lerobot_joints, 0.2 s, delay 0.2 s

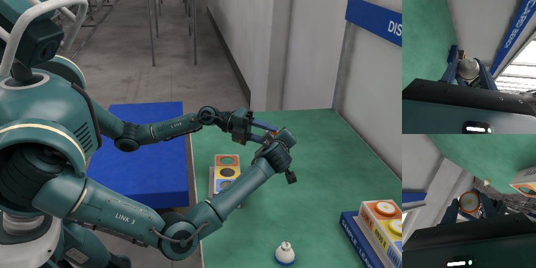R joints 48 7 -24 67 -106 57 84, 654 13 163, 43 85 -31, -72 11 -69, 48. L joints 35 13 -26 86 -124 33 50, 654 33 167, 74 -66 -12, -6 -25 97, 48. Torso joints 407. Base. Camera 207 -822 704, 22 84 -49, 96 -27 -2
{"right_j1.pos": 48.4, "right_j2.pos": 6.7, "right_j3.pos": -23.9, "right_j4.pos": 67.3, "right_j5.pos": -106.0, "right_j6.pos": 56.9, "right_j7.pos": 83.8, "right_grip.pos": 44, "left_j1.pos": 35.3, "left_j2.pos": 12.5, "left_j3.pos": -25.7, "left_j4.pos": 85.6, "left_j5.pos": -124.3, "left_j6.pos": 33.2, "left_j7.pos": 49.9, "left_grip.pos": 44, "t1.pos": 407.5, "forward.pos": 0.0, "left.pos": 0.0, "turn_left.pos": 0.0}

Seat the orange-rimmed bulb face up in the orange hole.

{"right_j1.pos": 48.3, "right_j2.pos": 6.6, "right_j3.pos": -23.9, "right_j4.pos": 67.4, "right_j5.pos": -106.1, "right_j6.pos": 56.8, "right_j7.pos": 84.0, "right_grip.pos": 37, "left_j1.pos": 35.3, "left_j2.pos": 12.5, "left_j3.pos": -25.7, "left_j4.pos": 85.6, "left_j5.pos": -124.3, "left_j6.pos": 33.2, "left_j7.pos": 49.9, "left_grip.pos": 60, "t1.pos": 407.5, "forward.pos": 0.0, "left.pos": 0.2, "turn_left.pos": 0.0}
